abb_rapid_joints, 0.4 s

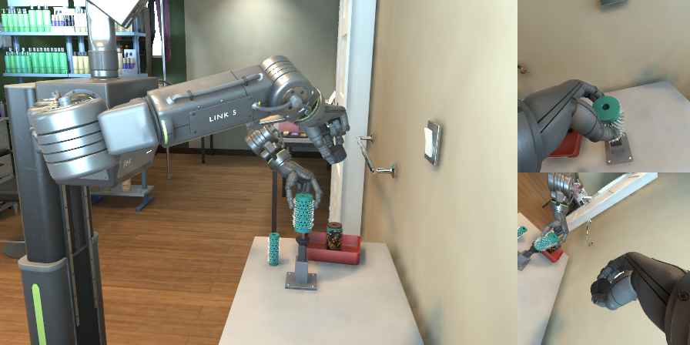R joints 96 58 -83 92 124 -49 -56, 586 -177 403, 40 25 -88, 18 92 34, 24, tips 12 21 104, 20 56 105, 4 59 105, -9 36 47, -18 35 43. L joints 83 48 -98 122 35 -62 116, 519 84 213, 14 -46 -87, -96 -29 0, 45, tips 13 -9 104, 20 -67 105, 6 -66 105, -9 -36 47, -18 -35 43. Torso joints 782. Base. Camera 600 -982 573, -18 95 -25, 98 18 1
T_ROB_R: MoveAbsJ [96.4,57.5,-82.9,91.9,124.0,-48.9,-56.2], vmax, fine, tool0;
T_ROB_R: g_MoveTo 23.9;
T_ROB_R: Set_thumb [12.2,21.1,104.4];
T_ROB_R: Set_index [19.8,56.0,104.7];
T_ROB_R: Set_middle [4.4,59.2,104.6];
T_ROB_R: Set_ring [-8.8,36.3,47.0];
T_ROB_R: Set_little [-18.4,34.7,42.9];
T_ROB_L: MoveAbsJ [83.0,48.0,-97.7,122.2,35.0,-62.4,116.4], vmax, fine, tool0;
T_ROB_L: g_MoveTo 45.0;
T_ROB_L: Set_thumb [13.0,-8.9,104.5];
T_ROB_L: Set_index [19.7,-66.6,105.4];
T_ROB_L: Set_middle [6.1,-66.5,105.5];
T_ROB_L: Set_ring [-8.5,-35.8,47.0];
T_ROB_L: Set_little [-18.2,-35.3,42.6];
Set_torso [782.4];
Set_base [0.0,0.0,0.0];

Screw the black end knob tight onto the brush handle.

T_ROB_R: MoveAbsJ [96.3,57.6,-82.9,91.9,124.0,-48.9,-56.3], vmax, fine, tool0;
T_ROB_R: g_MoveTo 9.2;
T_ROB_R: Set_thumb [13.5,40.1,99.3];
T_ROB_R: Set_index [19.0,49.6,102.7];
T_ROB_R: Set_middle [4.4,48.1,100.6];
T_ROB_R: Set_ring [-9.0,35.7,46.5];
T_ROB_R: Set_little [-18.1,34.7,43.0];
T_ROB_L: MoveAbsJ [80.1,47.5,-99.2,120.8,30.8,-60.8,118.1], vmax, fine, tool0;
T_ROB_L: g_MoveTo 30.1;
T_ROB_L: Set_thumb [14.8,-40.0,96.8];
T_ROB_L: Set_index [17.8,-49.6,102.4];
T_ROB_L: Set_middle [5.1,-50.3,101.2];
T_ROB_L: Set_ring [-8.8,-35.3,46.8];
T_ROB_L: Set_little [-17.8,-35.3,42.5];
